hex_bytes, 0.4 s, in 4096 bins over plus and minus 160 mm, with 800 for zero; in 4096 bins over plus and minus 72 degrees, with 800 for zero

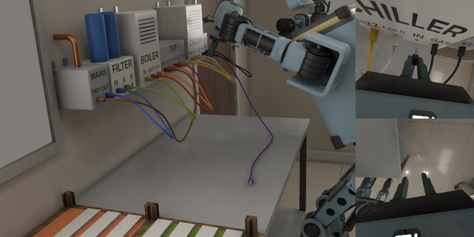R 510 383 2090, 0 100 -1, 14 1 99, 35. L 132 268 1970, -44 88 18, 39 0 92, 15. Base. Camera 613, -2 28 96, 100 7 0

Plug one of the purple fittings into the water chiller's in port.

800800800800800800AD78EF7CB862800800800FFF800800800
